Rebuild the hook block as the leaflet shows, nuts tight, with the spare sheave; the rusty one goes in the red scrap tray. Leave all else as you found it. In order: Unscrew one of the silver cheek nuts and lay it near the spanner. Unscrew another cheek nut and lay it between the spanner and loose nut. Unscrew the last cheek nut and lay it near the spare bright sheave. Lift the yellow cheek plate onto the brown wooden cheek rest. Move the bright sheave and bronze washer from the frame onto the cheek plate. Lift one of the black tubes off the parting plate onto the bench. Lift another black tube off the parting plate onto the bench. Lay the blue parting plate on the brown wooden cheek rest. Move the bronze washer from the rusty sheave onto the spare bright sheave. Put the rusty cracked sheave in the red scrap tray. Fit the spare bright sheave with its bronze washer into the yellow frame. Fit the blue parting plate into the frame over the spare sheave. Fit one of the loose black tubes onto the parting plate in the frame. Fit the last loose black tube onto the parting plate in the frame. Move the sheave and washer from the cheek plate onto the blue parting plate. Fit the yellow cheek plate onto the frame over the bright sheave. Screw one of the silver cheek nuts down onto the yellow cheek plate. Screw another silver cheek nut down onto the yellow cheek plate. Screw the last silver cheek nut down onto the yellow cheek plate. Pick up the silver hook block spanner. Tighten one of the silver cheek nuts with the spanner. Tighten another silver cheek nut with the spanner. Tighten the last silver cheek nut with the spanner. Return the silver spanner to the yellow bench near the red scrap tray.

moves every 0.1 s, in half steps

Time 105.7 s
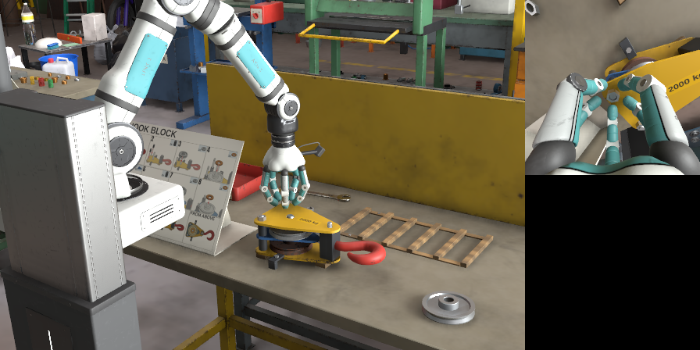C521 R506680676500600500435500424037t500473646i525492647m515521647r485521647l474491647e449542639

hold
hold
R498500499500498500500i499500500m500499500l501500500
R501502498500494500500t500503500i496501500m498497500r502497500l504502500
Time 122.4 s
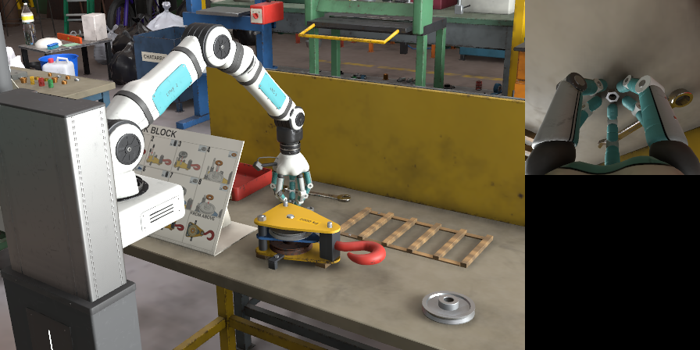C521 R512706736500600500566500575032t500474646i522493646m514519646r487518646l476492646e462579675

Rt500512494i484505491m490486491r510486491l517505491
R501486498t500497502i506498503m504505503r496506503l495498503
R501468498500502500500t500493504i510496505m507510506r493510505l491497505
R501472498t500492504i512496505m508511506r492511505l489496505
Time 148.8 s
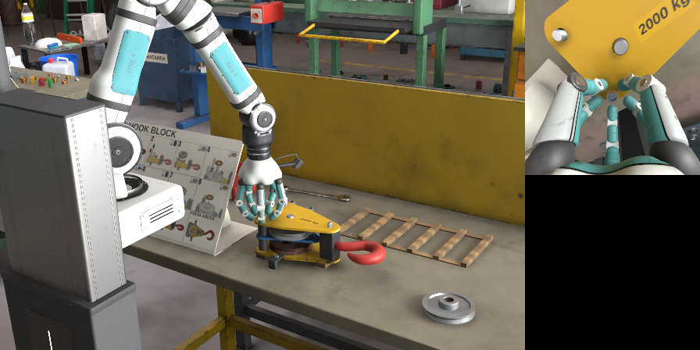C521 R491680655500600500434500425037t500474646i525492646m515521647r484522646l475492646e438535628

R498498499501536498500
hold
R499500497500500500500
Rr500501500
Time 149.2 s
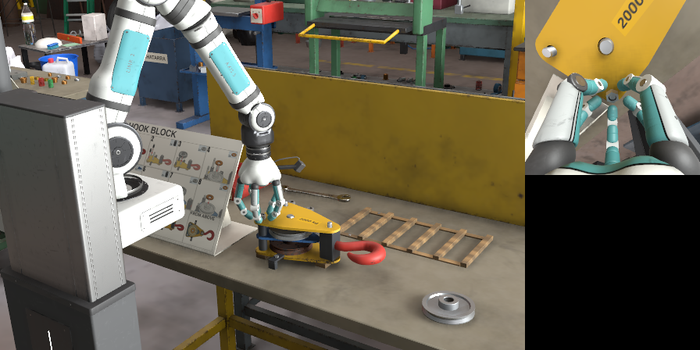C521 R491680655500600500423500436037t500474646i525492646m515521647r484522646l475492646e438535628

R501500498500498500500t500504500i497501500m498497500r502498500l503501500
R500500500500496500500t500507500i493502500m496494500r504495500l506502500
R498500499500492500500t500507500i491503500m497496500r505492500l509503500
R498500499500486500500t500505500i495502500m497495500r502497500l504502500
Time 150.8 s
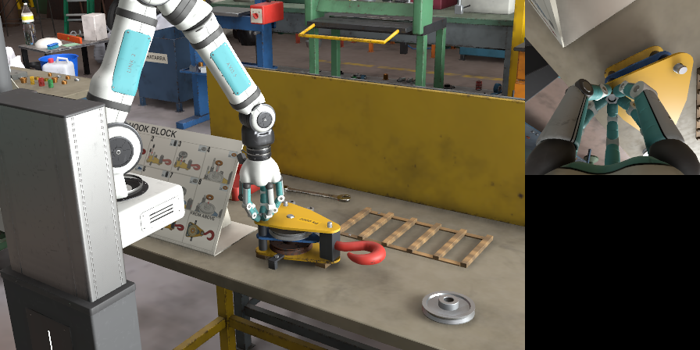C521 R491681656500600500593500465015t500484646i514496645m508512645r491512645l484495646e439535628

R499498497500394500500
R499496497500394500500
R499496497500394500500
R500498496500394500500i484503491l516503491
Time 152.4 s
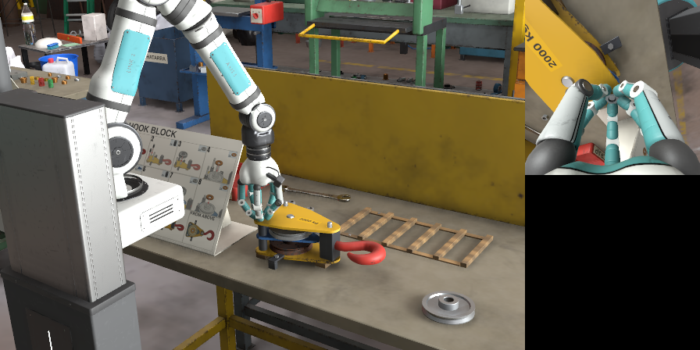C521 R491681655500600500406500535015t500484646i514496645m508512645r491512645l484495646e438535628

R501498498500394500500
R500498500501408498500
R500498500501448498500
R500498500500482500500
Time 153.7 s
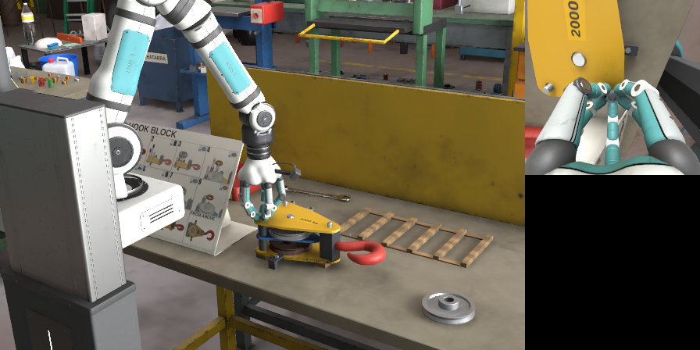C521 R491680655500600500400500498019t500482645i516495646m510513645r490515645l482495646e438535627

R500500500500604500500t500493500i509497500m505507500r494507500l492497500
R500500500500604500500t500493501i508497501m506509501r493508501l493497501
R499500497500606500500i506497501m504506501r496505501
R499498497500606500500m502503501r499502501
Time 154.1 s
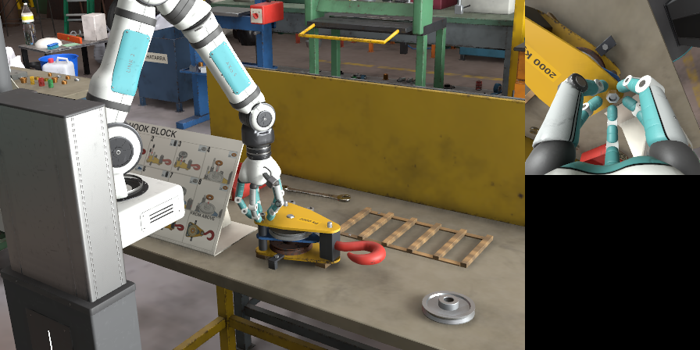C521 R491680655500600500427500569036t500475646i523493646m515521646r484522646l476492646e438535627

R498498499500606500500
R498498499500606500500i501500500
R499500497502604501500t500499500i501500500
R501500498502604501500
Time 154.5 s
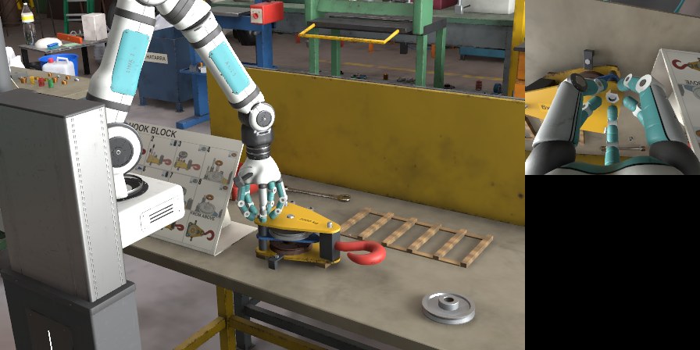C521 R491680655500600500497500600037t500474646i525492646m516522646r484522646l475492646e438535627

R501500498500606500500
R500498500500606500500
R498498499500606500500
R498498499500606500500
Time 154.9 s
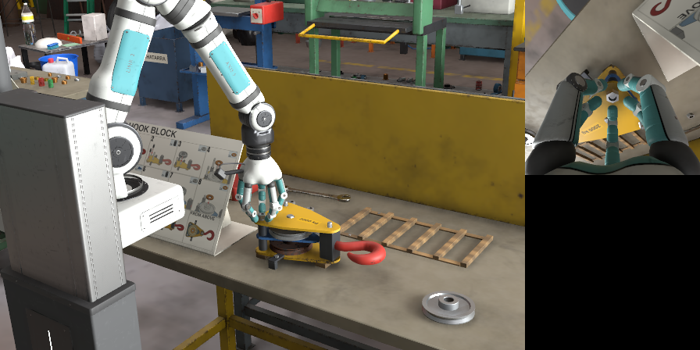C521 R491680655500600500569500572037t500473646i525492647m516522646r484522646l475492646e438535627

R499498497502606501500
R499500497502604501500
R499500497500604500500
R500498500500606500500
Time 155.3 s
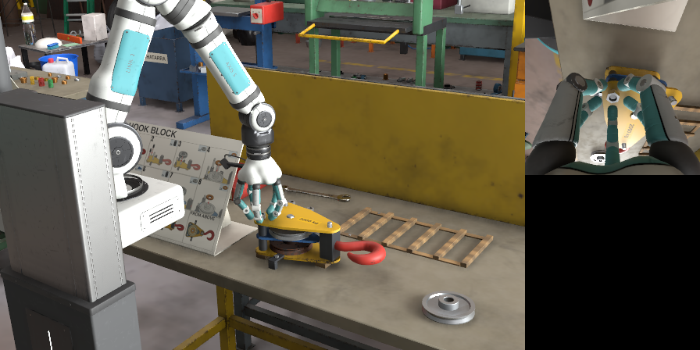C521 R491680655500600500600500503037t500473646i525492647m516522646r484522646l475492646e438535627

R500498500500606500500
R500498500500606500500
R499500497500606500500
R499500497502604501500
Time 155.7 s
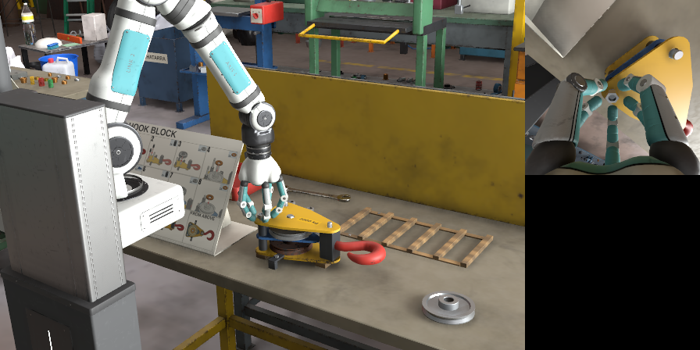C521 R491680655500600500579500438037t500473646i525492647m516522646r484522646l475492646e438535628

R499498497502604501500
R500498500500606500500
R500498500500606500500
R498500499500606500500
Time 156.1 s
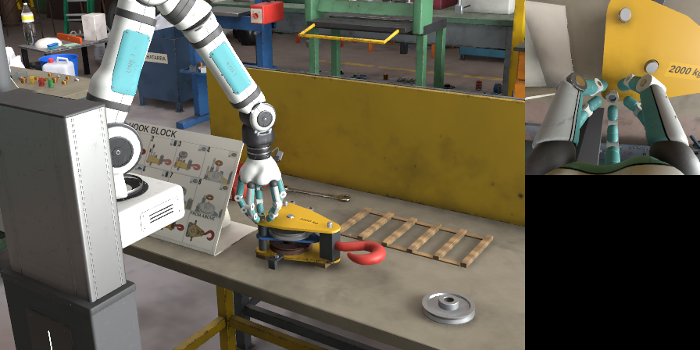C521 R491680655500600500502500400037t500473646i525492647m516522646r484522646l475492646e438535627

R499500497500606500500
R499498497500604500500
R501498498500602500500
R498498499500570500500
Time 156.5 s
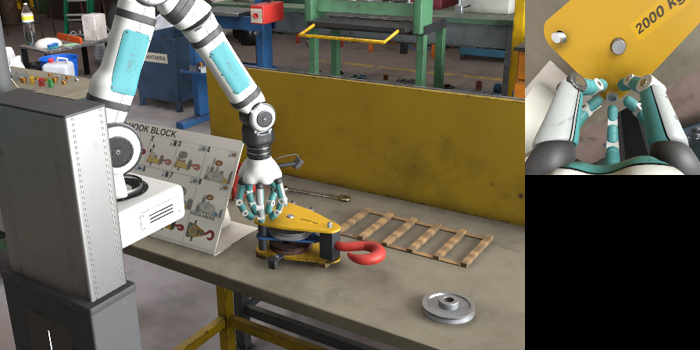C521 R491680655500600500432500427037t500473646i525492647m516522646r484522646l475492646e438535627

R498500499500528500500
R499500497500506500500
R501498498
Ri499500500l501500500
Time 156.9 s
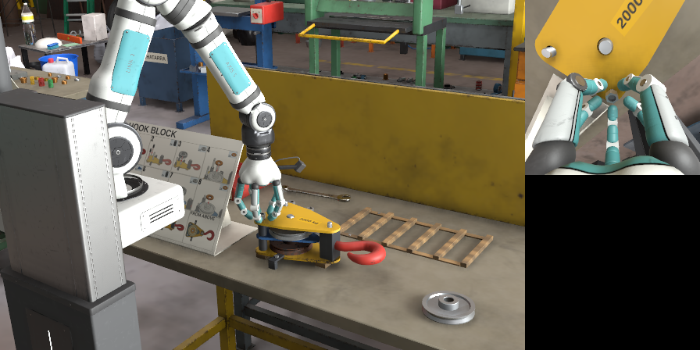C521 R491680655500600500423500437037t500473646i525492647m516522646r484522646l475492646e438535627

R500498500500498500500t500504500i496501500m498497500r502497500l504501500
R498500499500496500500t500507500i493502500m496494500r504494500l507502500
R498500499500490500500t500510500i495502500m494492500r506492500l505502500
R499500497500482500500t500504500i495502500m497497500r502496500l505502500
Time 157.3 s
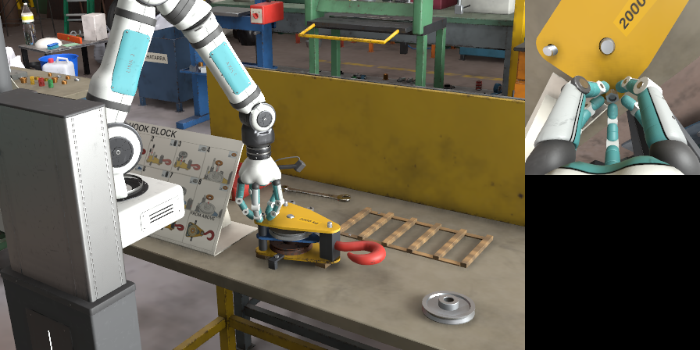C521 R491680655500600500425500434026t500480646i520493647m513517646r488517646l480493647e438535627

R501498498500452500500t500504500i495502500m497496500r503496500l505502500
R501498498500418500500t500502499i496501498m498497498r502497498l504501498
R498498499500400500500t500501500i498500500m499499500r501499500l502500500
R498500499500396500500t500501499i497501498m499498499r502497498l504502498
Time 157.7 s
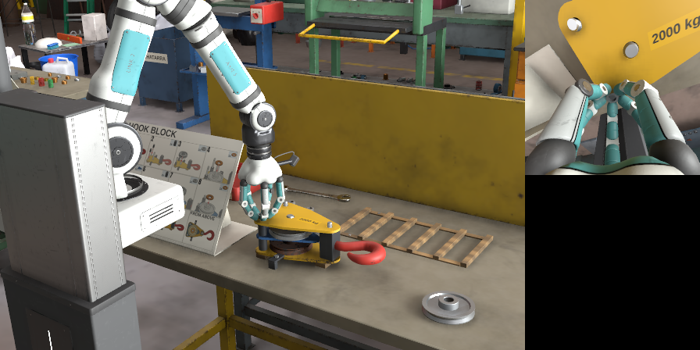C521 R491680655500600500468500405019t500483646i516495646m510514646r490514646l483494647e438535628

R499498497501394498500t500506497i491503496m495493496r506493496l510505495
R499498497500394500500t500512494i484505490m491487491r510487491l516506490
R499498497500394500500t500513494i482505490m491487491r510487491l517506490
R499498497500394500500t500512493i483504490
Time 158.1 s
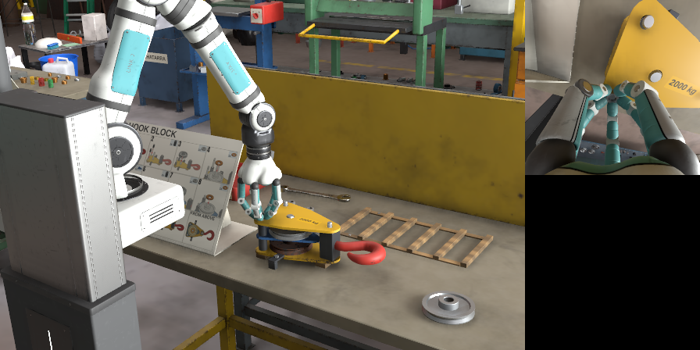C521 R491680655500600500545500411015t500484646i515496645m508512645r491512645l485495646e438535628

R499498497500394500500
R499498497500394500500i483503490l515505491
R501498498500396500500
R501498498500396500500
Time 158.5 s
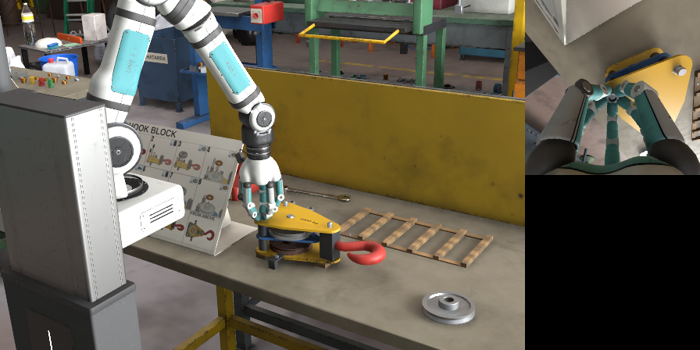C521 R491680655500600500595500468015t500484646i515496646m508512645r491512645l485495646e438535628

R499498497500394500500
R499498497500394500500
R501498498500394500500
R501498498500394500500
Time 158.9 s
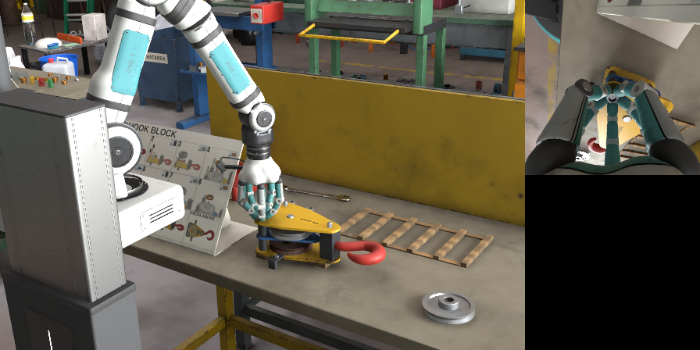C521 R491680655500600500589500545015t500484646i515496646m508512645r491512645l485495646e438535627

R499498497500394500500i482502490l516504491
R499498497500394500500
R501498498500394500500
R501498498500394500500
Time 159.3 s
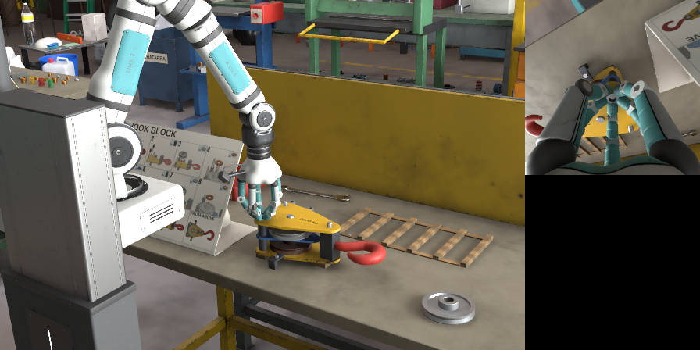C521 R491680655500600500531500595015t500484646i515496646m508512645r491512645l485495646e438535627

R499498497500396500500
R499498497501396498500
R501498498501394498500
R501498498500394500500
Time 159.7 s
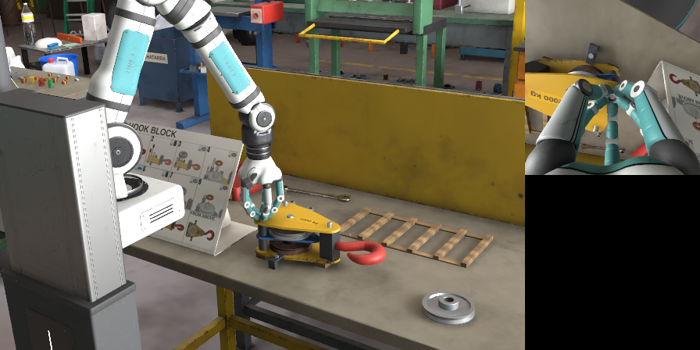C521 R491680655500600500455500589015t500484646i515496646m508512645r491512645l485495646e438535627

R501498498500394500500i482501490m493487492r509489492
R499498497500394500500
R499498497500394500500
R498498499500394500500m492488492r508488492l516502491
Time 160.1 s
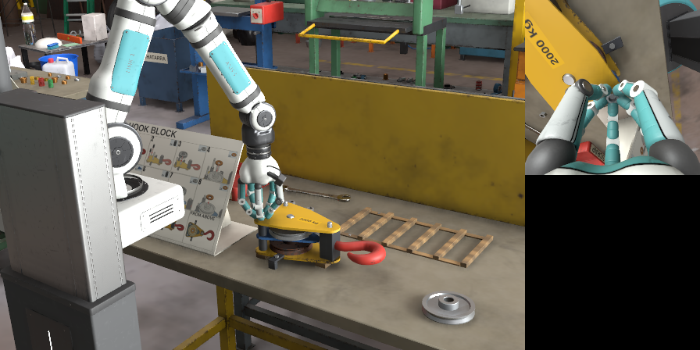C521 R491680655500600500405500531015t500484646i514495646m509511645r492513645l485496646e438535627

R500498500501394498500
R501498498501414498500
R499498497500456500500i482504489m491490492r507488492l517501490
hold
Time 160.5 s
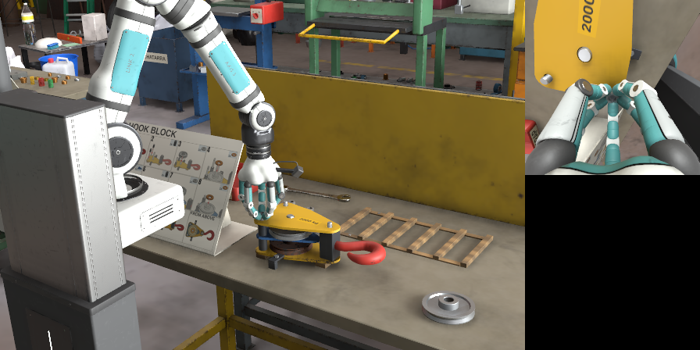C521 R491680655500600500404500473015t500484646i514494646m509511645r492512645l485496646e438535627

Rt500511494i485504491m493492494r505490494l515499492
Rt500509495i487503493m495495496r503493496l512499494
R500490500r504493496
R501472498i487502493
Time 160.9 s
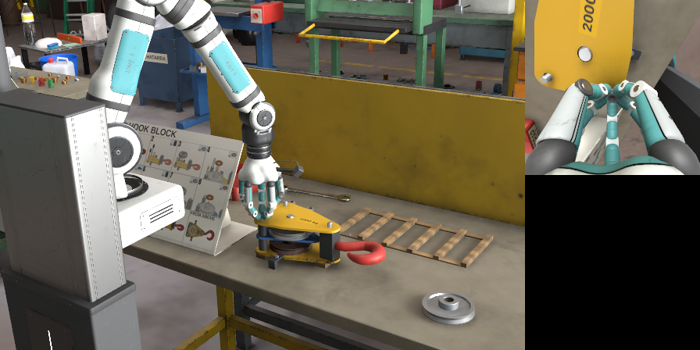C521 R491680655500600500404500473015t500483646i514495646m508512645r491512645l485494646e437535627

R504458493500502500500l512501494
R512460484500510500500
R530470469500522500500
R551486449500536500500
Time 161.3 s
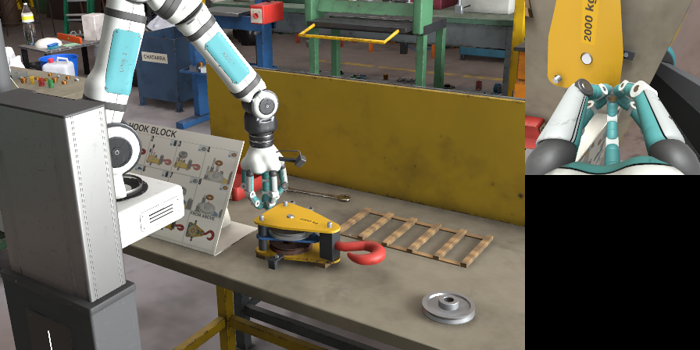C521 R494671652500600500402500481015t500483646i515496646m508512645r490512645l485494646e433533623

R568500433500546500500
R577510425500552500500t500510495i485501492m496493496r506493495l513501493
R581516420500556500500t500511494i484501491m495491495r507491494l515502492
R582522418498558499500t500512493i482502489m494490494r508489493l517502491
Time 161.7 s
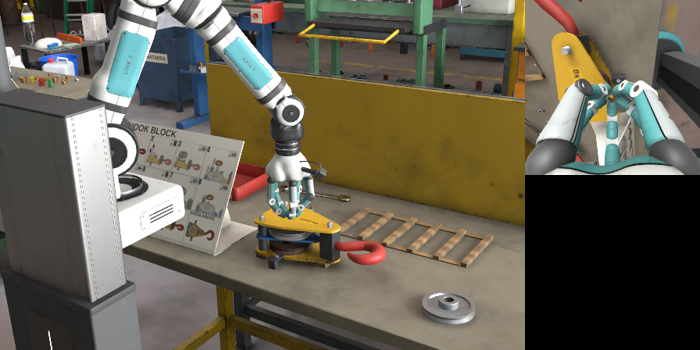C521 R510673637500600501402499519015t500483646i514495646m508512645r491512645l485494646e443536621

R582526418498558499500t500513493i481502489m493489493r508489492l517502490
R581528420498556499500
R581530420498556499500
R581534420498556499500
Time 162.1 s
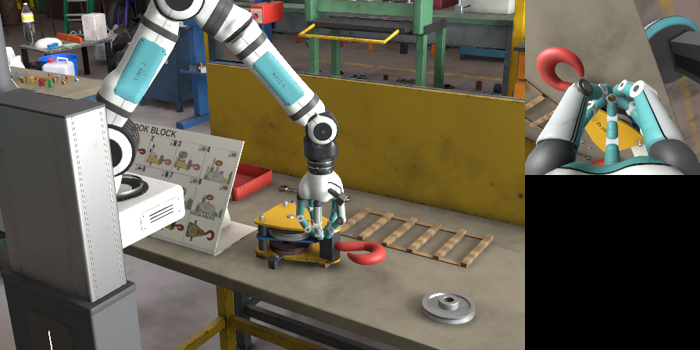C521 R527679620500600501418499558015t500483646i514495645m508512645r491512645l485494646e457543616

R580536422498556499500
R579538423498556499500
R576542424498554499500m494490494r507490493
R576548424498554499500
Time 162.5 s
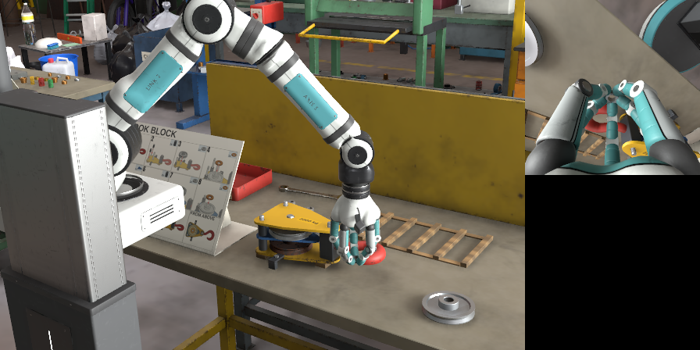C521 R544687603499600501448499586015t500483646i514495645m508512645r491512645l485494646e472554609

R569552432498548499500
R553552446499540497500
R536550463499528497500
R517546482499514497500
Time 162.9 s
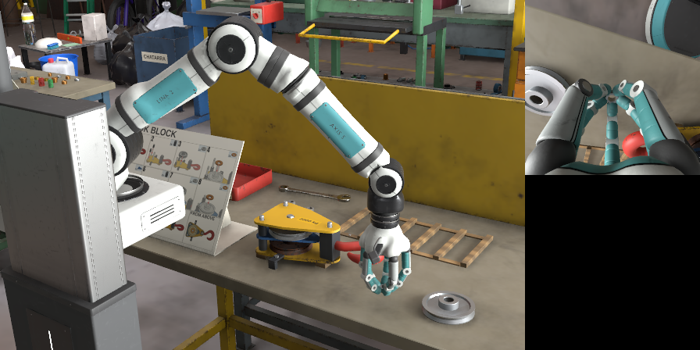C521 R557699591499600501476499597015t500483646i514495645m508511645r491512645l485494646e483567602

R505540496t500512494i483502490m496493496r505492495l515501492
R499530502t500510494i485501491m497495497r504494496l513501493
R497518501i486501492r504495497l512500494
Rt500511494m497495497
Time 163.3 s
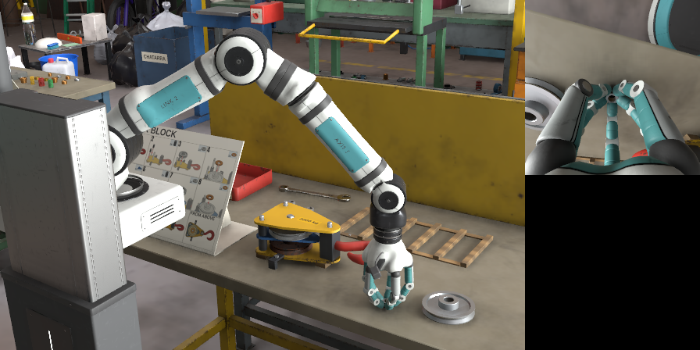C521 R558706590500600500478500597015t500483646i514495645m509512645r491512645l485494646e486572602

R497500501l513500494
R497500501
Ri485501491m496494496r504493496l514500493
Rt500506497i491501496m498497498r502496498l508500497
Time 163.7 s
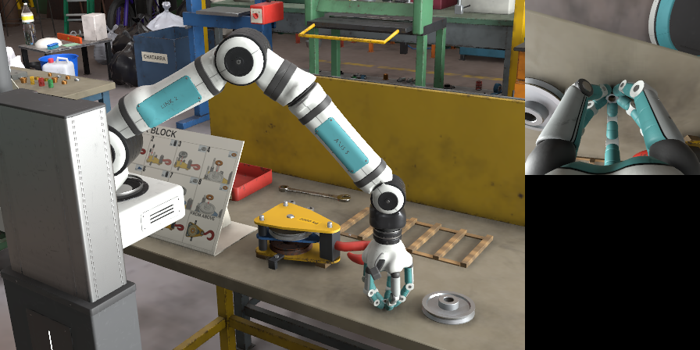C521 R558706590500600500478500597015t500484646i514495645m509512645r491513645l485495646e486571602

Rt500501500i499500500m500499500r500499500l501500500
Rt500499500i501500500m501500500r500501500l499500500
Rm501500500r500501500
Rt500499499i500499499m500501499r499501499l499499499
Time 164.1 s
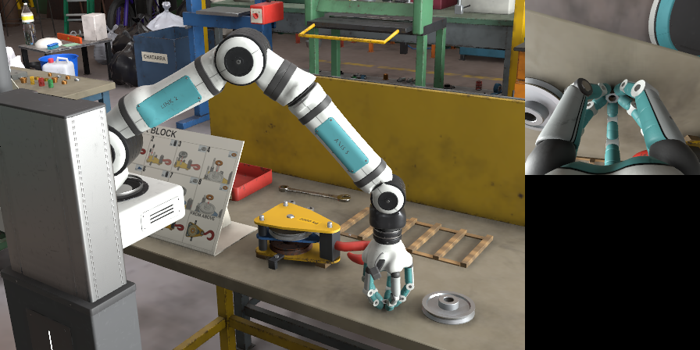C521 R558706590500600500478500597019t500482646i516495646m510514646r490514646l484495646e486571602

Rt500499500i501499500m501501500l499499500
Rt500495500i504498500m503504500r497504500l495498500
Rt500494500i505497500r498503500l495498500
Rm502502500l494497500
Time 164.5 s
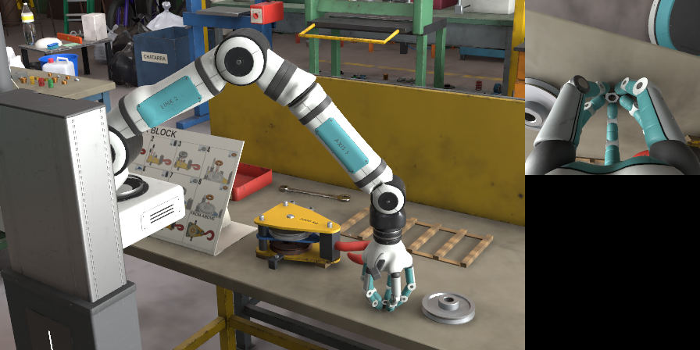C521 R558706590500600500478500597026t500478645i519494645m512517645r488517645l480493645e486572602

Rt500496500i504498500r499501500l496498501
hold
Rt500497501i504499501m502503501r498502501l496499501
Rt500499501i500501500m499500500r501500500l500501500
Rt500505499i492503497m496494497r505494497l507503497
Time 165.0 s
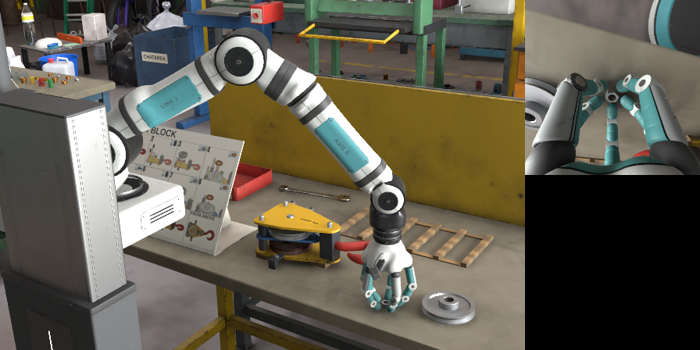C521 R558706590500600500478500597030t500475646i523492646m513518646r487518646l477492646e486572602

Rt500510496i486505493m492489493r509488493l514505493
R497490501t500505498i491503496m495493496r505493496l509503496
R497472501t500476507i521493508m514519508r486519508l479493508
R495448504500502500500t500448508i551483509m533545509r464549509l449484509
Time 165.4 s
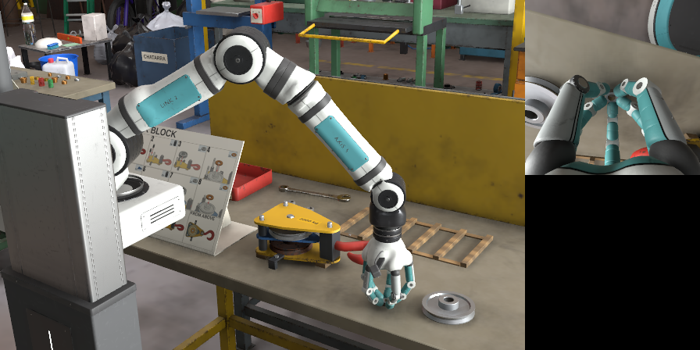C521 R557704590500600500478500597023t500476646i518494644m510514644r490514644l482494644e485570602

R490426513500506500500t500436502i563480504m543559503r458558503l438480504
R478412529500514500500t500453496i552483496r468544496l449483496
R464410548500524500500t500476494
R451416566500534500500l487496496
